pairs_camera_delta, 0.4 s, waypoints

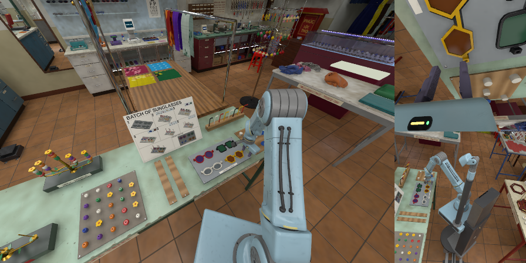R 294 113 822, 0 69 72, -49 -63 60, 39. Base. Head 15 46. Camera 712, 0 -70 -72

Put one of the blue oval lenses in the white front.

position x=+144 y=-72 z=+48 rotation rx=-0.1 ry=+0.6 rz=+0.7 grip=+3 | base forward=+0 left=+0 turn_left=+0.0 | head pan=-0.2 tilt=+0.0
